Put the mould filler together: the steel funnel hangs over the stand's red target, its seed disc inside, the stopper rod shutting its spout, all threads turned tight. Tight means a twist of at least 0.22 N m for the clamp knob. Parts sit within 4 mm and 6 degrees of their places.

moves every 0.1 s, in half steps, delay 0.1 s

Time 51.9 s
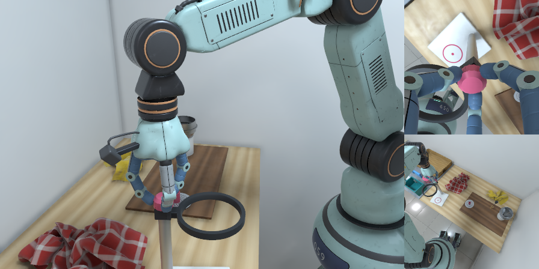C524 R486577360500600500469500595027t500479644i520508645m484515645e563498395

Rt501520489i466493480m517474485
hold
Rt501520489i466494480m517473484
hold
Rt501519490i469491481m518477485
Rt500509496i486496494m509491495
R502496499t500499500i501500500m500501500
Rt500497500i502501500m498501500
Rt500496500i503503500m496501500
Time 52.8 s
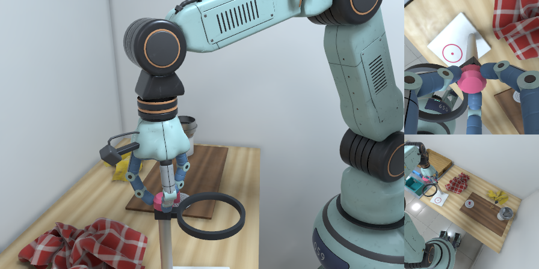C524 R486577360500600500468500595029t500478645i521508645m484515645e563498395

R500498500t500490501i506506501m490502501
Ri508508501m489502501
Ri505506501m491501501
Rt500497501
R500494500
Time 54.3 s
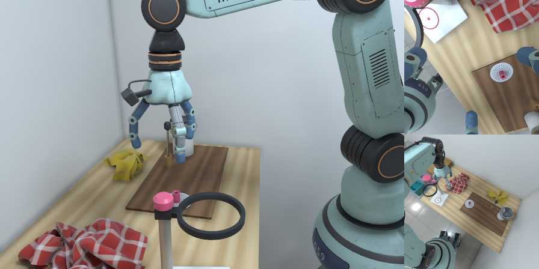C524 R486565393500600499459501591114t500435647i556532647m443533646e571493405

R500504634502484499500
R501504634502484499500
R500506636502484499500
R500510634502484499500
R500510634502484499500
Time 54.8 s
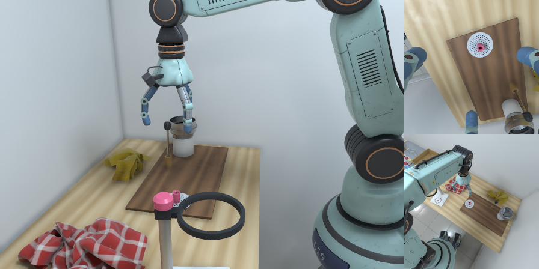C524 R486566430500600499446501584115t500435646i557532647m443533647e569493412

R501512634502486499500
R500512634503486501500
R499514633503484501500
R499516633502484499500
R500518634502486499500
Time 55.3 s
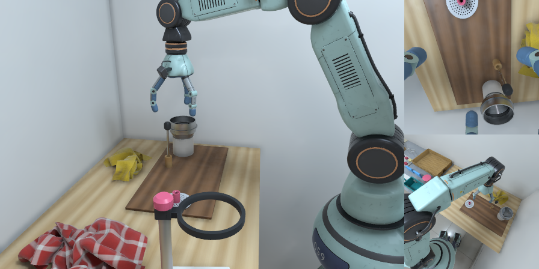C524 R485568466500600499434501575115t500435646i557532647m443533647e561498425

R499520633503486501500
R501522632501486502500
R500526630501488502500
R499530624502490499500
R500536608502490499500
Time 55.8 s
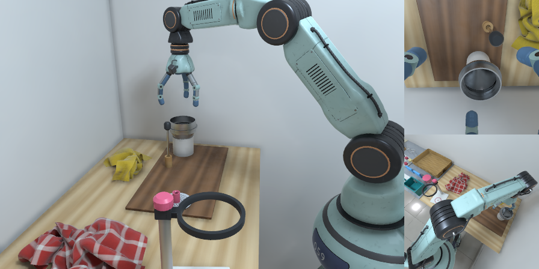C524 R485574502500600499425500566115t500435646i557532647m443533647e551512446

R500538582503492501500
R500538546
R501532517
hold
R499502498
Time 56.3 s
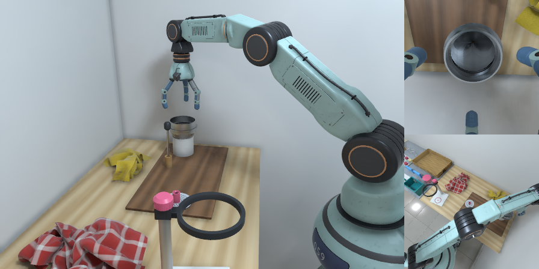C524 R485584521500600500421500562115t500435646i557532647m443533647e546525460

R499500498500498500500
hold
hold
R500512500
R500526500
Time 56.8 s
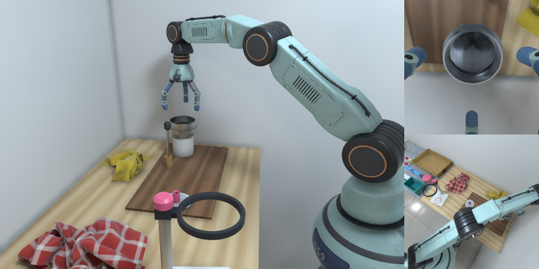C524 R485584521500600500421500561115t500435646i557532647m443533647e546525460

R498542501
R498552501
R497554499
R499548498
R500536500
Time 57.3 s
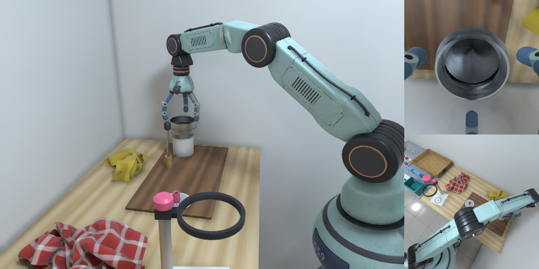C524 R485594521500600500421500561115t500435646i557532647m443533647e545526460

R501522502t500507500i495497500m505497500
R500512500t500513500i490494500m510494500
R500506500i490494500m510494500
Ri491495500m509494500
Rt500493500i499500500m501499500
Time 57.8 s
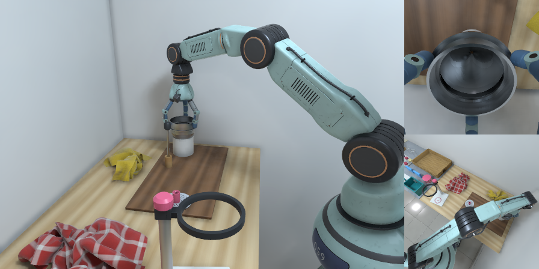C524 R484601521500600500421500561099t500444647i550529647m450529647e545527460

Rt500504500i487492499m514492499
Rt500517499i474485496m527485496
Rt500527497i463479491m537479491
R502492499t500524497i465481491m535480491
R502474499t500522498i467482493m533482493
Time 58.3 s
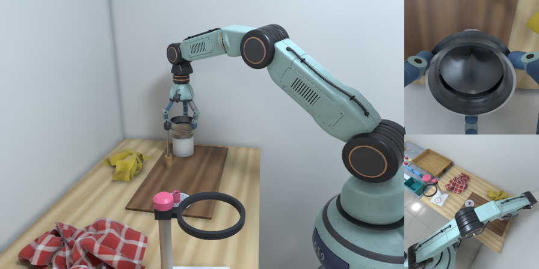C524 R484601521500600500421500561094t500444647i547526646m453527646e545527460

R500448500t500519498i471485494m529484494
R498424501t500517499i474486495m526486495
R501412491500498500500t500515499i476488496m525487496
R503416475500496500500t500514500i477488497m523488497
R506424448500492500500i478489497m522489497
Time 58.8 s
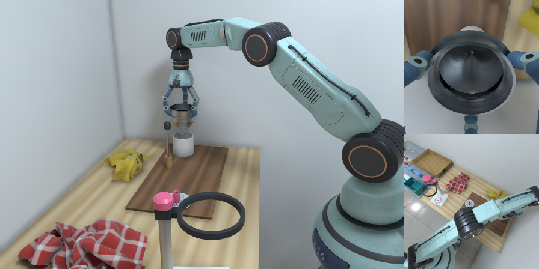C524 R484586520500600500421500561093t500444647i547526647m453526646e546525459

R509434416500490500500t500514499
R513440395499490498500t500515499i477489497m523489497
R514448384499490498500i476488496m524488496
R515456381500488500500
R514462382500486500500
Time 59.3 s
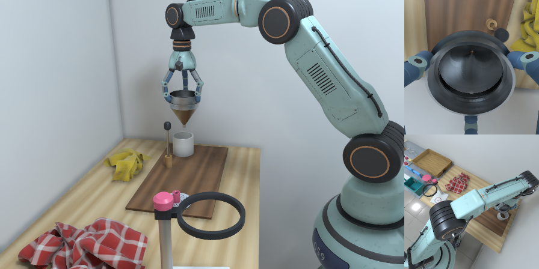C524 R487569497500600500416500554093t500443647i547526647m453526647e554507442

R515464381497486499500
R515466379497488499500
R513470380499488498500
R513472380499486498500
R515472379497484499500
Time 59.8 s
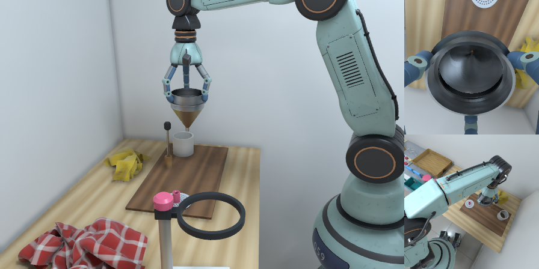C524 R492560465500600501410500543093t500443647i547526647m453526647e567495422

R514474377497486499500
R514476377498486501500
R514478377498486501500
R515478375497486499500
R514480377497486499500
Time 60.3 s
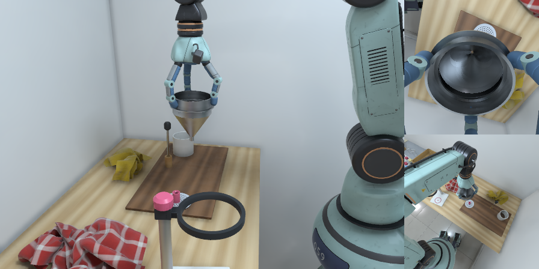C524 R497554431500600501405500530093t500443647i547526647m453526646e581489410

R514482377497486499500
R514484377499486498500i476489496
R511486376497488499500
R513488375497488499500
R514490377498488501500
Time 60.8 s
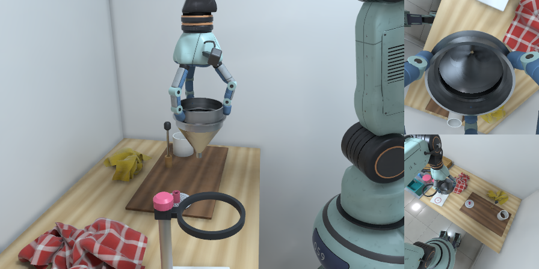C524 R501549397501600501402501518093t500443647i547526647m453526646e587488407

R513494375498488501500
R513500380497490499500
R511508391497492499500
R507514419497494499500
R505520450
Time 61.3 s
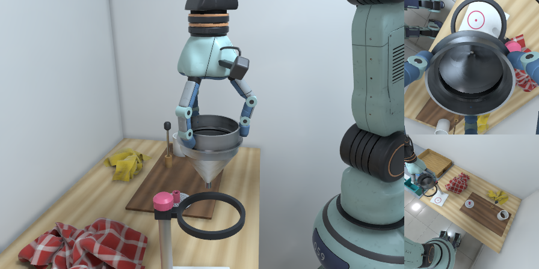C524 R506549366501600501400500508093t500443647i547526647m453526646e583489404

R501518476498498501500
hold
hold
hold
R498518501499500498500
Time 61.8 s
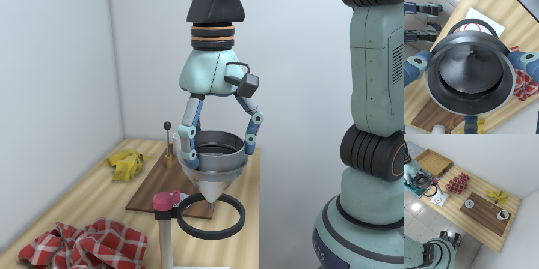C524 R507552359500600500400500506093t500443647i547526647m453526646e581490402

R497542499500500496500
R497566499500500496500
R498580501
R500576500
R502564499
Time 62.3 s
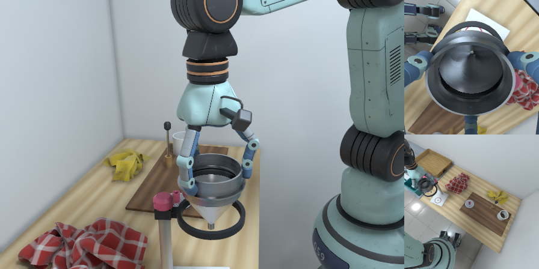C524 R506563359503600500400503506093t500444647i547526647m453526646e578491401

R500542500m524489496
R501524502
R500512504
R500506506
R501504508
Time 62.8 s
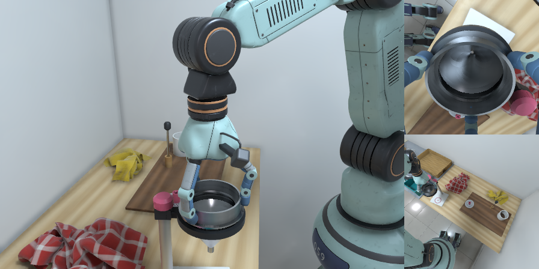C524 R506577359503600500400503506093t500444647i547526647m453526646e576491400

R500502506
R500500504
hold
hold
Rt500514499i476490497m522489497
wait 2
R500502500
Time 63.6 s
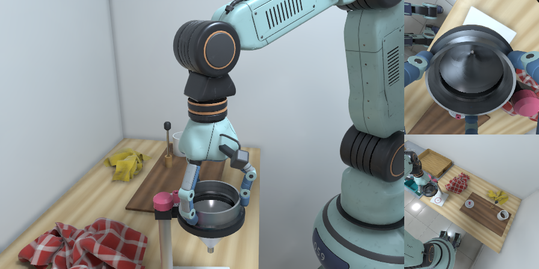C524 R506578360503600500400503506093t500444647i547526647m454527646e577491401

R501504497t500510500i482492498m517491498
Rt500503500i494497500m506497500
R499502498t500499500i501500500m499501500
Rt500497500i503501500m498502500
R500502500t500495500i504502500m496502500
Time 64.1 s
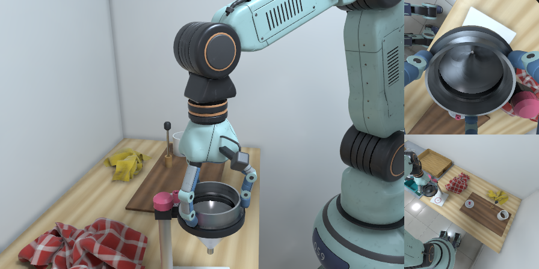C524 R506578360503600500400503506097t500442647i549527647m452527646e576491400

Rt500491500i509506500m491506500
Rt500494500i507505500m492505500
Ri504504500m495503500
hold
Rt500501500
hold
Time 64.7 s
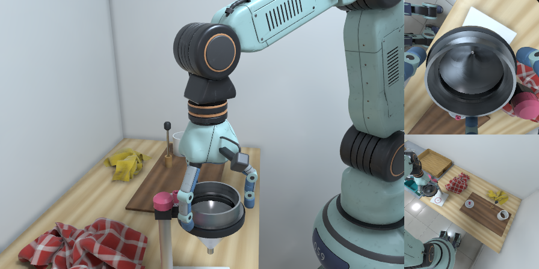C524 R506579360503600500400503506114t500435647i556532647m443533647e576491400

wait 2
R500482500
R499464503t500505500i495497500m505497500
R496448512t500511500i490494500m510494500
R492444527t500511500i490494500m510494500
R483464559t500508500i490494500m510494500
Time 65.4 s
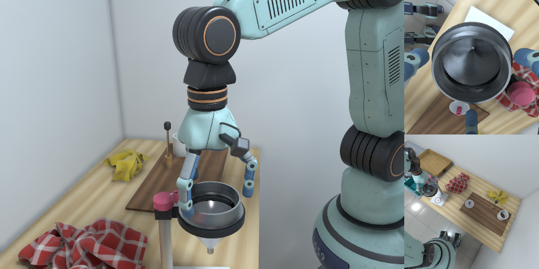C524 R506572361503600500400503506104t500440647i552530647m448530647e578491401

R474490589t500504500i490494500m510494500
R470516606t500503500i490494500m510494500
R470532610t500505500i490494500m510494500
R471542612501500502500t500507500i490494500m511494500
R471550612t500511500i489494500m511494500
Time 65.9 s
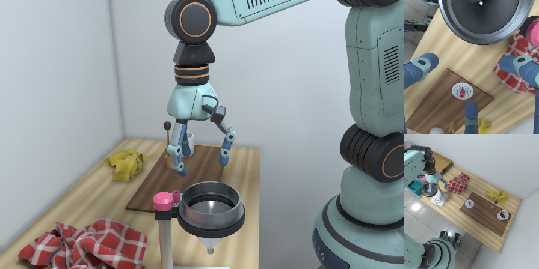C524 R499570384503600499400503506075t500449647i537521647m462521647e579490405

R470556610t500512500i489494500m511494500
R472558605501500502500t500512500i495497500m506497500
R471564603t500513500i495497500m505497500
R473568602503500503500t500503499i496498499m504498499
R473570598t500510496i484491494m515491494
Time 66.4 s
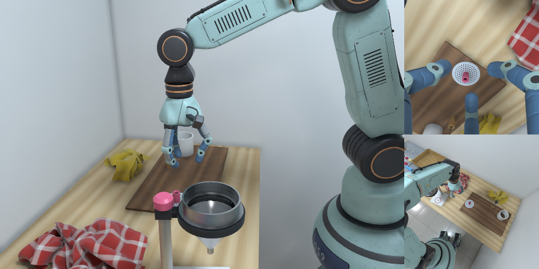C524 R491585413502600499400502506045t500467647i525515647m475515647e570493409

R475574595t500504499i496498499m504498499
R478576578501500502500t500513497i488493495m512493495
R483572559t500500502i507504503m494504503
R492556532t500503499i498498499m503498499
R496540512t500496502i508505503m492505503
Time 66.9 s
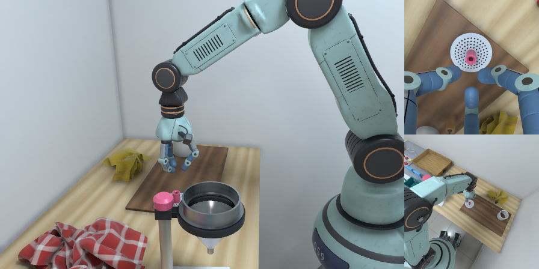C524 R484605436501600499400501506021t500478644i514508643m486508643e556500417

R501522502
hold
hold
hold
R499522498
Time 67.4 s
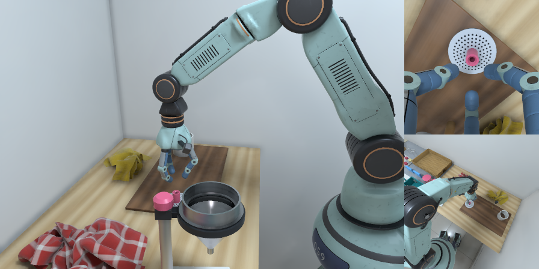C524 R484610438500600500400500506034t500474646i521513646m478513646e554502418

R500544496
R500558496
R501562497
R502550499
R500526500t500505500i496497500m504497500
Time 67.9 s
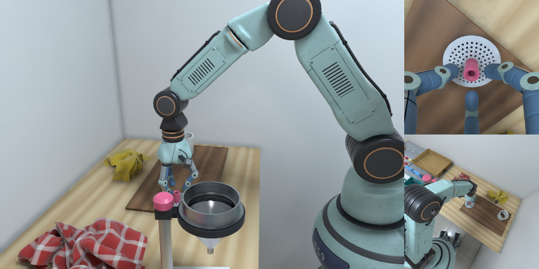C524 R484622437501600500400501506035t500474646i522513646m478513646e548505419

R500512500t500511500i491494500m509494500
R500506500t500511500i491494500m509494500
Rt500506498i493496497m507496497
Rt500512493i484491490m516491490
Rt500519489i476487483m525486483
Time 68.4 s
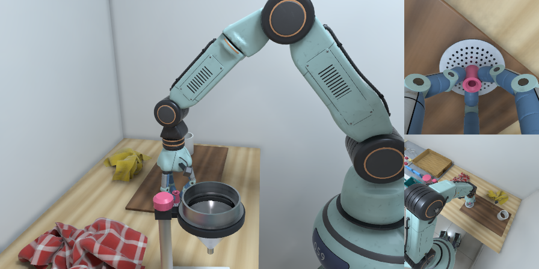C524 R484626437500600500400500506018t500483647i515508646m485509647e546507419

Rt500515492i481490488m520489488
R500496500
R500482500
R500460500m519489488
R502430499503500501500
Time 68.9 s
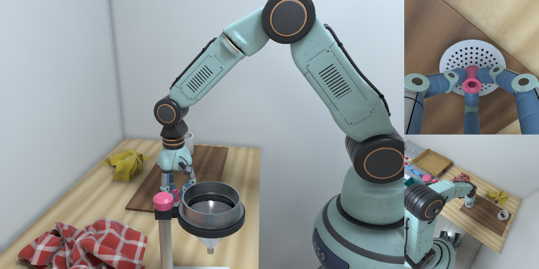C524 R484624437500600500400500506015t500485645i514507645m486508645e547506419

R501404493t500515492i480489488m520488487
R506392474502500499500t500518490i477488485m523486484
R510388452504500498500t500520488i475486482m526485481
R517394432506500500500t500521487i474486481m527484480
R522402417t500521488
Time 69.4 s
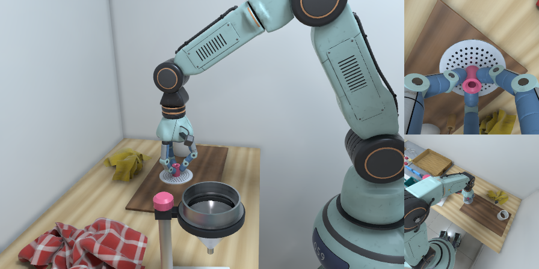C524 R485599432500600502400500506015t500485645i513507645m486508645e560497414

R526414407504500498500
R526424400506500498500
R527432393506500498500
R530436390504500498500
R531442387504500498500
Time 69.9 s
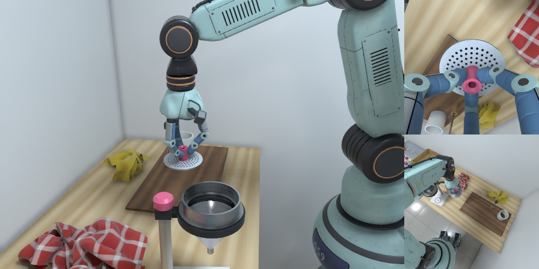C524 R493576406500600508400500506014t500485645i513507645m486508645e576491407

R530450384504500498500
R531458381502500499500
R532466378502500499500
R531480387502500499500
R526496400502500499500
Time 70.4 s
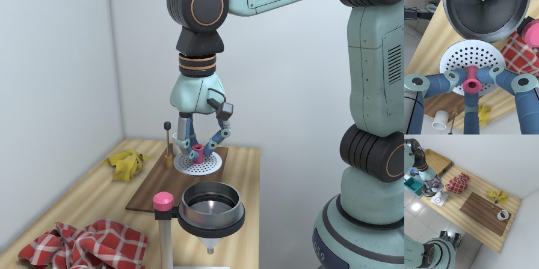C524 R501563378500599512400499506014t500485645i513507645m486508645e580490403

R516514435501500497500
R508524466
R504518488
hold
Rt500515492i480490487m521487486
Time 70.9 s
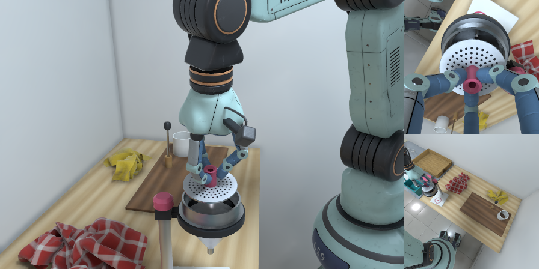C524 R506565360501599514400500506014t500485645i513507645m486508645e577491399

Rt500513493i482491489m519489488
R498502501
R500510500
R502516499
R502518499
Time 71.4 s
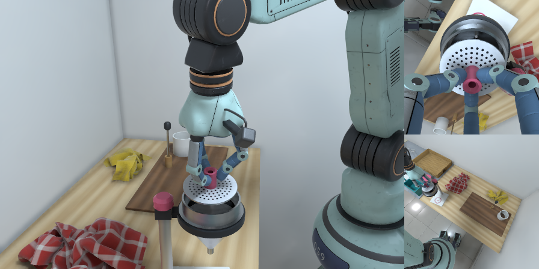C524 R506566360501599513400500506015t500485645i513507645m486508645e577491399

R502516499
R500508496
R499502492
R501502491
R501502493
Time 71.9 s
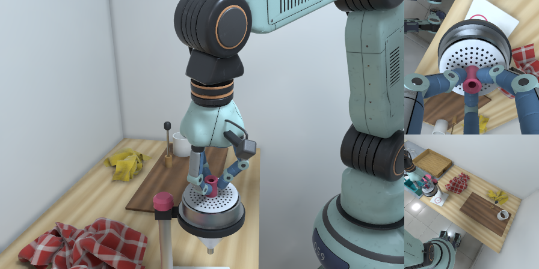C524 R507569359501599513400500506015t500485645i513507645m486508645e576492398

R500504496498500501500
R498508501496500500500
R500512504491500499500
R500516506487500501500
R500514506486500502500
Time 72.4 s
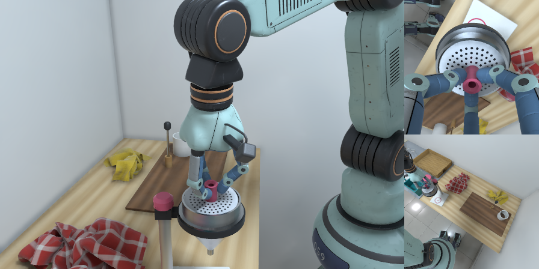C524 R507571358501599510400501506015t500485645i513507645m486508645e576492399

R501514508487500501500
R500512506489500500500
R500510504t500510495i486493492m515491491
R501506502t500504499i495498498m505497498
R501504502t500499500i501500500m499501500
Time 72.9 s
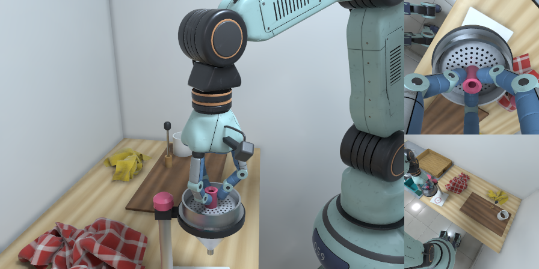C524 R507575360501600500400501506015t500485645i513507645m486508645e578491401

Rt500497500i502502500m497502500
Rt500495500i504502500m496502500
Rt500492501i506504501m494504501
Ri507504501
Ri505503501
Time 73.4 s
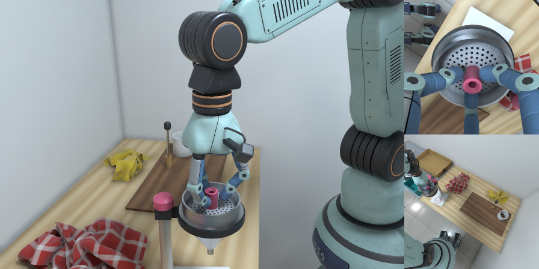C524 R507575360501600500400501506026t500479646i518510645m482510645e578490401

Rm498501501
Rt500499500
hold
Rt500499500
hold
R500496500
R500482500
R499466503t500499500i501501500m499501499
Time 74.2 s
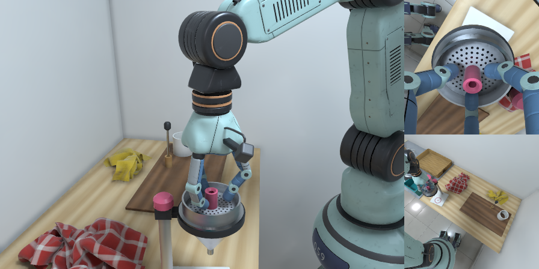C524 R507575360501600500400501506036t500474646i522513646m478513647e579490401

R496458517
R489456537m499501500
R482466570
R474478600
R473488617
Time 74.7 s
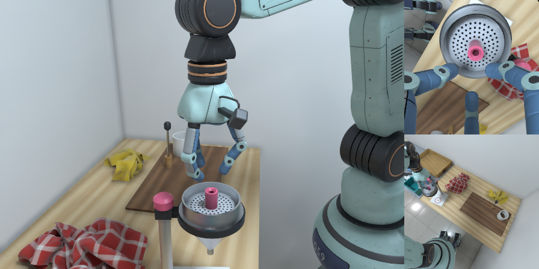C524 R504565368501600500400501506038t500473646i523513646m477514646e581489404

R473492622500500500500
R471496623
R469500623
R471504623
R471506623
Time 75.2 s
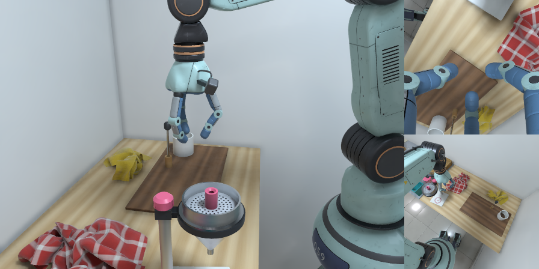C524 R496562401501600499400501506038t500473646i523513646m477514647e581489407

R472506624
R469508623
R470510625
R470512625
R471514623
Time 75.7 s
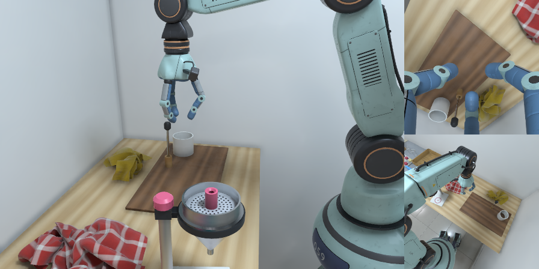C524 R489564431501600499400501506038t500473646i523513646m477514647e570493413

R471516623
R469520623501500502500
R468522622
R471524623
R473528617
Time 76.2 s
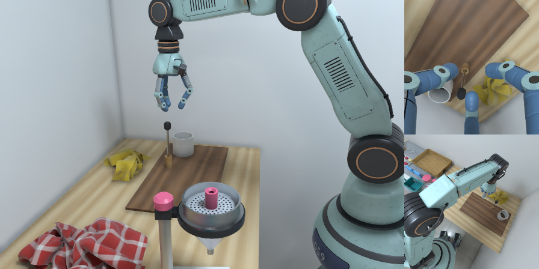C524 R479568468501600499400501506038t500473646i523513646m477514647e555502428

R474534604
R479540585
R488540548
R494534518
R499518503
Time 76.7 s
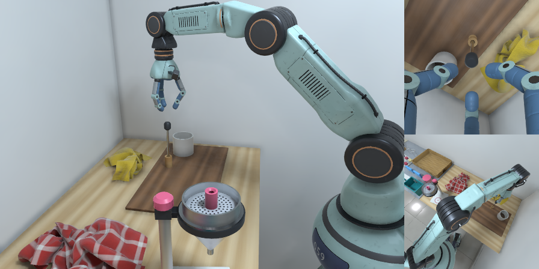C524 R473577493501600499400501506038t500473646i523514646m477514647e544516444

hold
R500502500
hold
R499502498
R500518500
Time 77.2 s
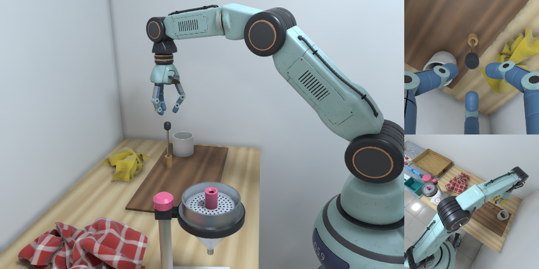C524 R473580493500600500400500506038t500473646i523513646m477514647e544516444

R500536500
R500552500
R500556500
R500544500
R502526499t500505500i496497500m505497500
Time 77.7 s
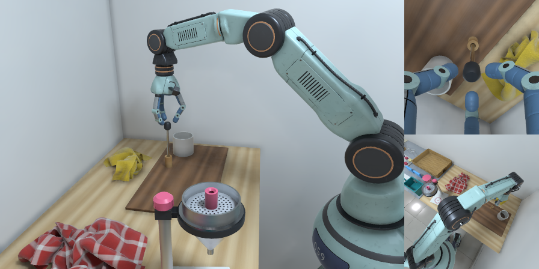C524 R473590493500600500400500506038t500473646i523514646m477514647e543517444

R500514500t500511500i490494500m510494500
R500506500t500511500m510494500
Rt500502499i497498499m504497498
Rt500510495i487493493m514492492
Rt500519489i476487484m524486483
